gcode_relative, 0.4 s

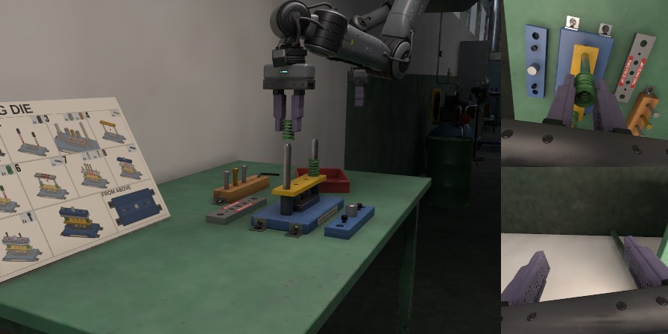R 245 -307 1067, 0 0 -100, 0 100 0, 94. L 335 620 1063, 0 1 -100, 98 -21 0, 26. Base. Camera 139 1605 1160, 27 -95 -18, -96 -27 0

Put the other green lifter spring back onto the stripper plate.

T2 G91 G1 X0.2 Y0.9 Z-12.0 A0.0 B0.0 C0.0 S0.0
